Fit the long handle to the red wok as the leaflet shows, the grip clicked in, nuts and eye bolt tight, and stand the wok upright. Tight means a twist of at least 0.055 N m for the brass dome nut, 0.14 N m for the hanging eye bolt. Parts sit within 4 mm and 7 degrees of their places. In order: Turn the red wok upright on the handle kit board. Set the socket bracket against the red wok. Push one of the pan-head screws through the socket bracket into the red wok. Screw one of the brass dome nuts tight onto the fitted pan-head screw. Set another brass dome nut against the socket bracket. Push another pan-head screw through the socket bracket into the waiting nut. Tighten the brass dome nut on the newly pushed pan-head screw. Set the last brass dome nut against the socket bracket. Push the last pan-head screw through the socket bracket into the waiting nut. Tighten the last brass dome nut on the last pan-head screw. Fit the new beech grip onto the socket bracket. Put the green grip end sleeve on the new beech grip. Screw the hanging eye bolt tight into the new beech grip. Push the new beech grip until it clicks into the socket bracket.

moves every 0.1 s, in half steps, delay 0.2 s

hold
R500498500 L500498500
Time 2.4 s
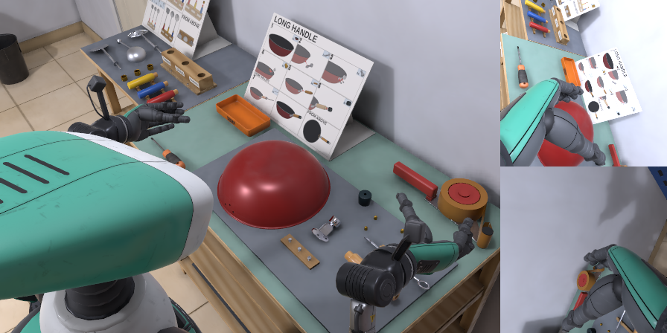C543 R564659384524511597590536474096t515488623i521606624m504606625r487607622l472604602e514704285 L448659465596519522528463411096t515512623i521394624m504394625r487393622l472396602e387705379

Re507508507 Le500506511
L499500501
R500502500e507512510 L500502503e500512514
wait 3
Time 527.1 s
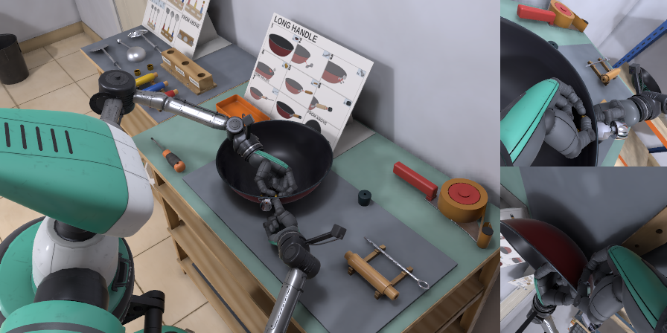C543 R497718450461472588511593534000t518536607i520555609m506545563r490543556l478542551e469722326 L498719451497538408403476494001t521465606i518443608m507456564r490460557l478460551e396675515

L499500499500494511500
L496500498502484537500t498502501
L494500497501478557500
L496498498501472568500t499499500
L497498500503468579500t500498500i499499500
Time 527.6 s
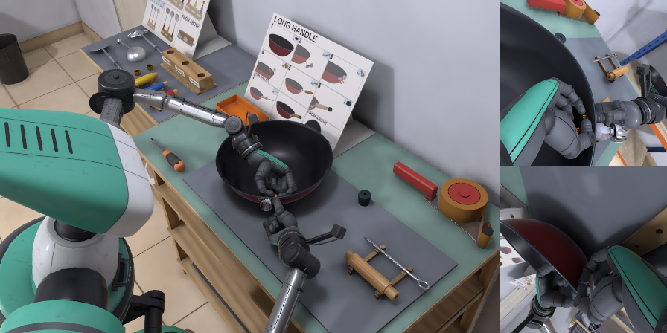C543 R497718450461472588511593534000t518536607i520555609m506545563r490543556l478542551e469722326 L497719451497538407409460487005t519469606i519442608m507456564r490460557l478460551e396675515

L500498500503464588500
L500498500504462592500e574542497
L499498501504462595500t500499500i500498500m500500504r500500502l501501503
L499494499503462596500m500500506r500499505
L497498497501462598500t499500500i500499500m500500506r500500505l501501506
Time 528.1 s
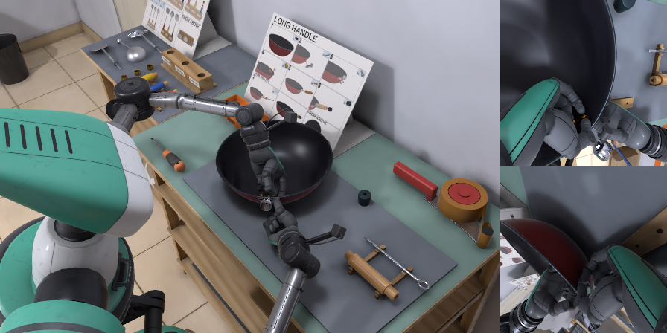C543 R497718450461472588511593534000t518536607i520555609m506545563r490543556l478542551e469722326 L497719451498537407470411465004t519467606i518441608m507456564r490460557l478460551e407682515

L500496497503464596500t499500500m500500505r500501503
L500494497503470582500m500500504r500501503
L500496497501484545500l500500502
L499498499500496514500m500500502r500499503
Lr500500502
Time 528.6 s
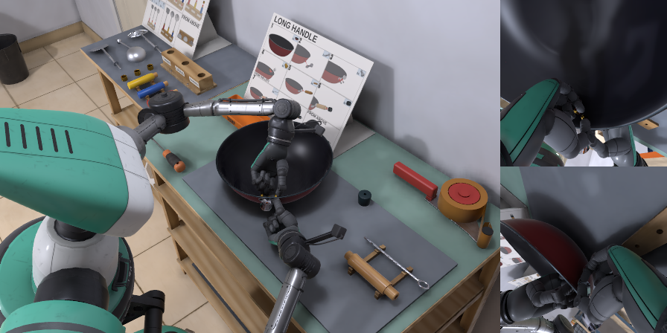C543 R497718450461472588511593534000t518536607i520555609m506545563r490543556l478542551e469722326 L497718451498539408554423466004t518467606i518439608m507456573r490461564l479461558e430690508

Lr500499501l500500501
L499498499r500500501
Lt499495500i500505500
hold
Lt500496500
Lt500503500i500505500
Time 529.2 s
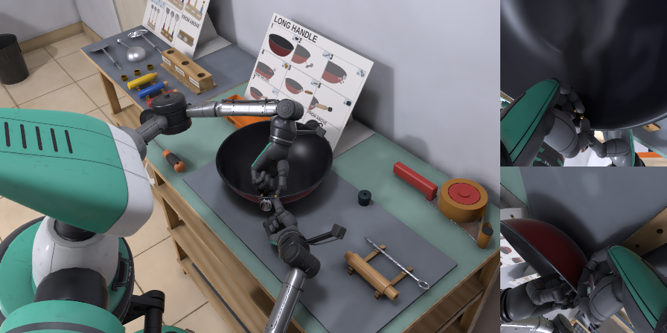C543 R497718450461472588511593534000t518536607i520555609m506545563r490543556l478542551e469721326 L497718451497538408555423467001t517465607i518441608m507456574r490460566l479461559e431690508

Li501505500
Lt500501499i500501499
Lt501496498i501502498m500500499r500499498l500500499
Lt501492496i501505496m500500497r500500497l501500497
Rt503508495
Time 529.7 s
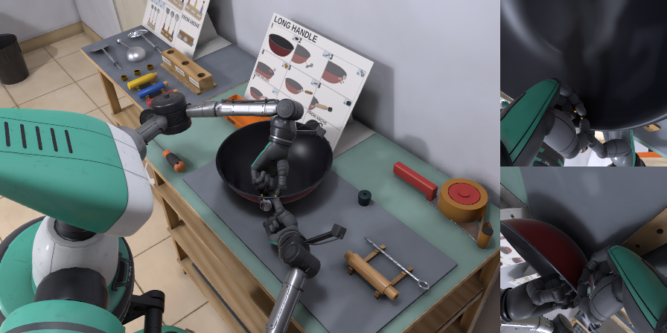C543 R497718450461472588511593534000t518536607i520555609m506545563r490543556l478542551e469721326 L497718451497538408555423467000t517466606i519445608m507456574r490460566l479461559e431690508

Lt501495498i501505498m500500497r500500497l501499497
L499500499499510476500t500497499i500503499m500500497r500500497l501500497
L499500499498524439500m500500497
L499502499497534412500m500500497r500500497l500500498
L500502500499538405500t500496498i501504498m500500497l500499498
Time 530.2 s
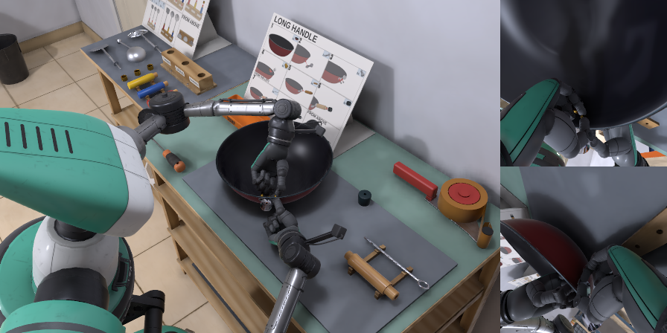C543 R497718450461472588511593534000t519536607i520555609m506545563r490543556l478542551e469721326 L497718451497538407543417465000t518464606i519445608m507456569r491460561l479461555e429689509

L500502500499540405500t500495498i501505498m500500497r499499498
L500500500497540404500t500494497i501506497m500500497r499499498l500499498
L501500499499538405500m500499498
L501500499499536408500t501493497i502507496m500499498r500499498l500499499
L500500497497534415500l500499499
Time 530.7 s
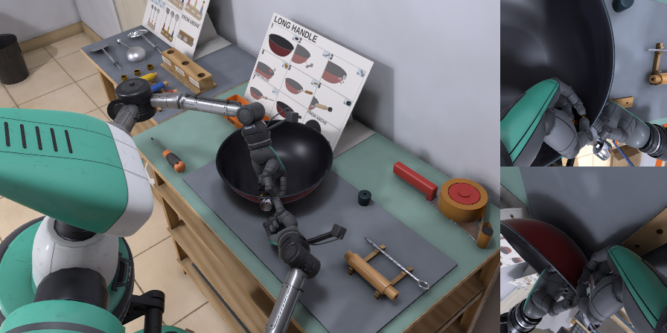C543 R497718450461472588511593534000t520536607i520555608m506545563r490543556l478542551e469722326 L497719451496538407453418469000t517464606i519445608m507456564r490459558l479460552e407682515

L500500497497528423500r500499499
L501500499496526432500r500498499
L501500499499518449500
L501500499499508473500
hold
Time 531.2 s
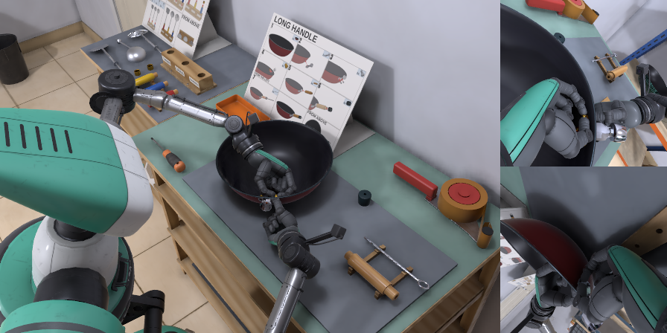C543 R496719450461472588511593534000t519536606i520555608m506545563r490543556l478542551e469722326 L498719451496538408405470491000t518464606i521445608m507455563r490458556l478458551e396675515

hold
hold
Lt500496498i500504498
Lt501500500i500501500
Lt500501500i500499500
L499502499t500502500i500498500
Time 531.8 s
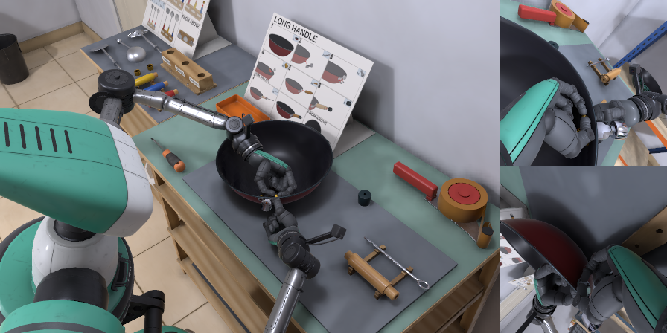C543 R497719450461472588511593534000t520536606i520555608m506545563r490543556l478542551e469722326 L498719451497538408403476493000t520464606i521445608m507455563r490457556l478458551e396675515

Lt499503500i500497500
Lt499504501i500497500
Rt501508496 Lt499503501
Lt499503500
L499500499500494514500i500499500
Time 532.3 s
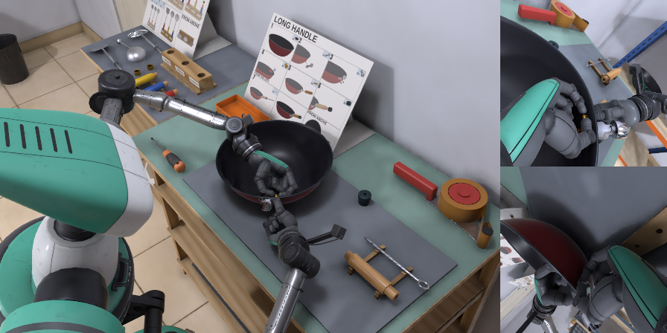C543 R497718450461472588511593534000t520536607i520555608m506545563r490543556l478542551e469722326 L498719451497538408403476493004t520467606i521442608m507455563r490457556l478458551e396675515

L497500497500486538500t498502500
L497500497501478557500
L497500497502472569500t500498500
L497500500503466582500i500499501
L499498501504464589500
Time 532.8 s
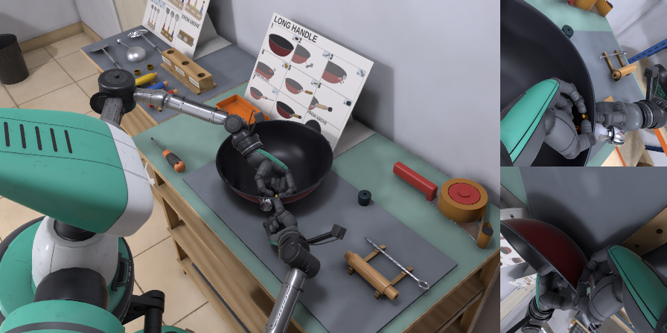C543 R497718450461472588511593534000t520536607i520555608m506545563r490543556l478542551e469722326 L497719451497537407416448482006t519469606i521442607m507455563r490457556l478458551e397675515

L500496500504462592500i500499501
L500496500504460595500
L499496499503462596500t499500500i499498500m500501504r500502502l500501501e597548477
L499496499503462596500i498499500m500501506r500503504l500502505
L499496499503462596500m500500506r500502506
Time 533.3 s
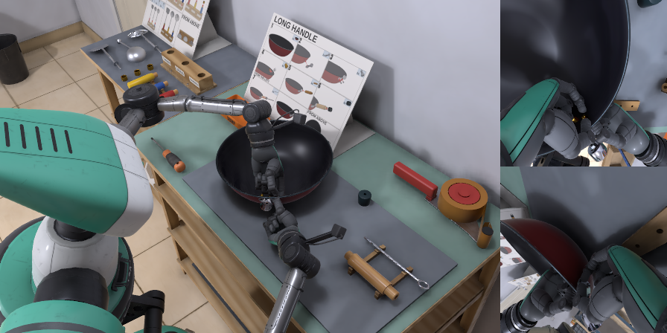C543 R497718450461472588511593534000t520536607i520555608m506545563r490543556l478542551e469721326 L497719451498538407491408463004t519467606i521441608m507455563r490457556l478458551e412686514

L499498499502470581500m500500505
L500496497502486542500r500500503l501500502
hold
Lr500500501
hold
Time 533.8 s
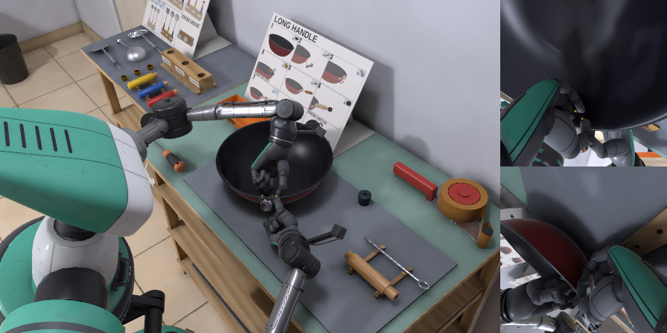C543 R497718450461472588511593534000t520536607i520554608m506545563r490543556l478542551e469721326 L497718451497538408555423467004t518467606i519440608m507456571r490460562l479460556e431693507

hold
Lt499499500i499501499m499500503r500500503l500501503
Lt499495501i500505500
Lt499495500l500500502
Lt500501500i501505500m500500501
Li500506500
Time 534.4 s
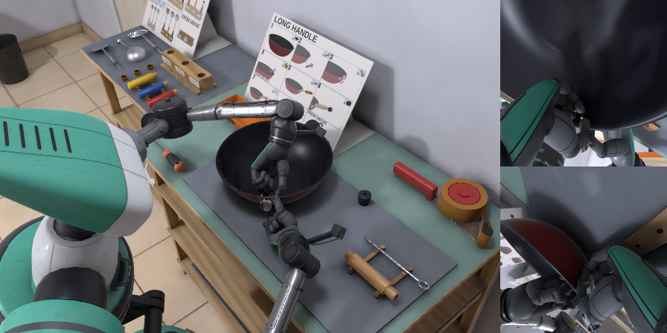C543 R497718450461472588511593534000t520536607i520554608m506545563r490543556l478542551e469721326 L497718451497538408554423466001t518465607i518441608m506457574r490460565l479461559e431693507

Li500506499
Rt500508496i501492495 Lt500498499i500502498
L499498499t500495497i501504496m500500497r500500498l500500498
Lt500493497i501505496r500500497l501500497
Lt501496499i501504498m500500497
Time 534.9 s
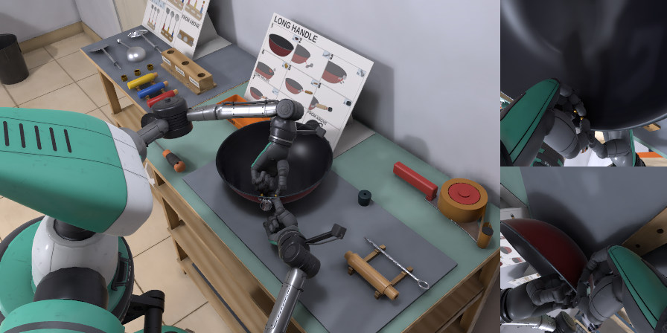C543 R497718450461472588511593534000t519536607i520554608m506545563r490543556l478542551e469721326 L497718451497538408554423466000t518466606i519446608m506457574r490460566l479461559e431693507

Lt501498499i501502498m500500497r500500497l501499497
L499500499499510473500m500500497r500500497
L500500500498526433500m500500497l500500498
L499500501497536412500t500497499i500504499m500500497r500499497l500500498
L499500501499538405500t500496499i500505498m500500497
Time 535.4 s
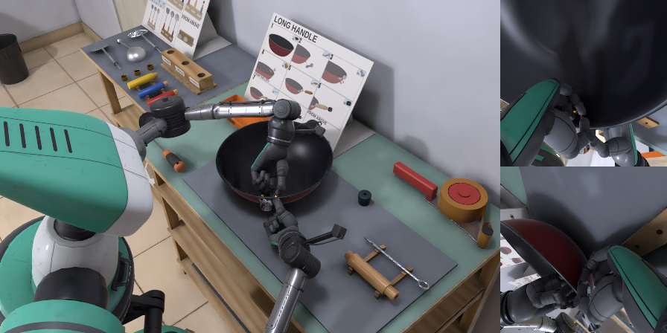C543 R497719450461472588511593534000t519536607i521554608m506545563r490543556l478542551e469721326 L497718451497538407541416464000t518465605i519445607m506456569r490460561l479460555e429692508

L500502500497538404500m500500497r499499498l500499498
L500502500497538404500t500495498i501506497r499499498
L500500500499538408500i502507496m500499498l500499498
L501500499498536411500t500494497i502508496r500499498
L501500499495532416500m500499498l500499499
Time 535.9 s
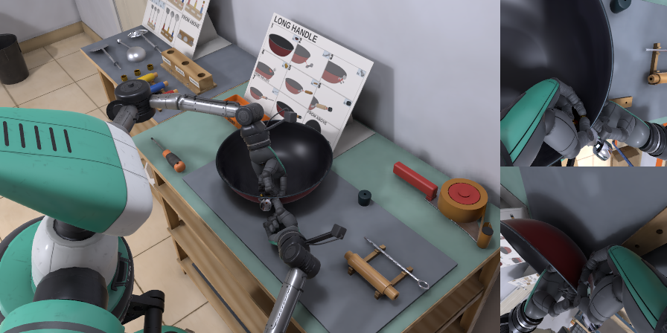C543 R497719450461472588511593534000t518536607i521554608m506545563r490543556l478542551e469721326 L497719451497538407451419469000t519464606i519445608m506456565r490458558l479459552e407683515

L501500499497528426500r500499499
L501500499498526431500i500507496e484502501
L503500500499518449500t500493497
hold
L500502500499502496500
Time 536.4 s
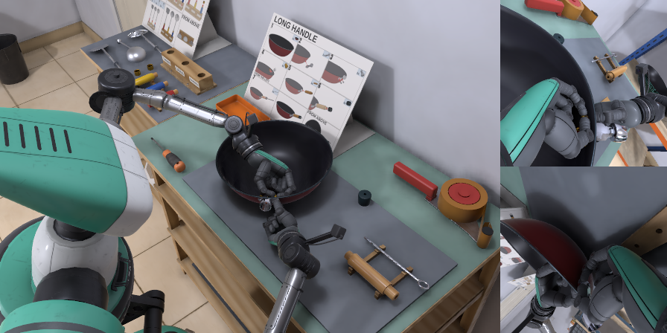C543 R496719450461472588511593534000t518536607i521554608m506545563r490543556l478542551e469721326 L498719451497538408405471491000t519464606i520446608m506455563r490457556l478458551e396674515

hold
Rt503508495
hold
Lt499497498i500503498
Lt500501500i500499500
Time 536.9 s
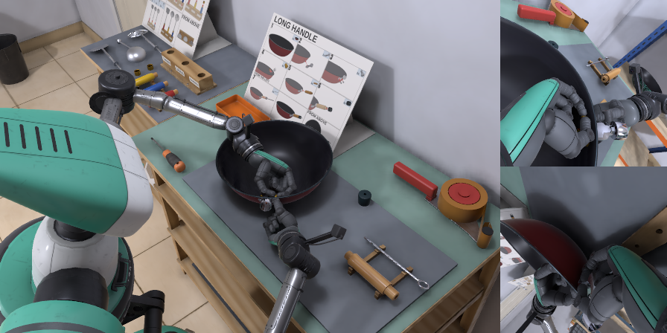C543 R497719450461472588511593534000t518536607i521554608m506545563r490543556l478542551e469722326 L498719451497538408403476493000t520464606i520446608m506455562r490457556l478458551e396675515

hold
Lt500502500i500498500
Lt499503500i500497500
Lt499504500i500497500
Lt499504501
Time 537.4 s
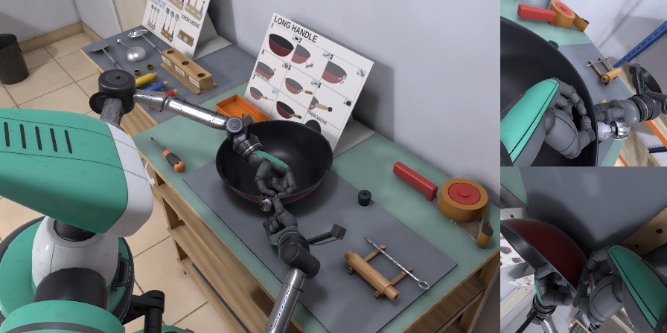C543 R497719450461472588511593534000t519536606i521554608m506545563r490543556l478542551e469722326 L498719451497538408403476493000t521465606i520444608m506455562r490457556l478458551e396675515

Lt499504501i500498500
L499500499501494516500
L497500497500484541500
L497498497501476557500t499500500
L497498497502472569500t500498500
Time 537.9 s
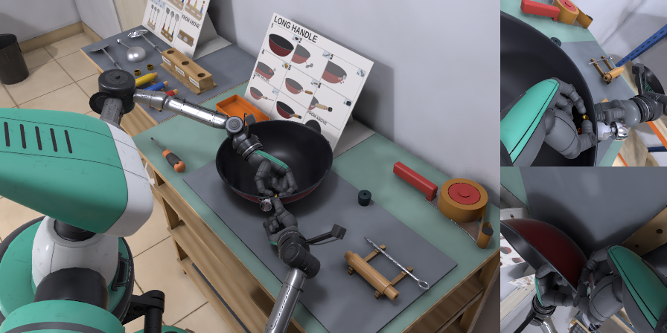C543 R497718450461472588511593534000t519536606i521554608m506545563r490543556l478542551e469722326 L498719451496538407408463488007t520470606i520442607m506455562r490457556l478458551e396675515

L497500500503466582500t500496500i500499501
L497500500503462591500
L497496500504462595500e575550495
L500496500503462596500i499499501
L501494499504462595500m500500501
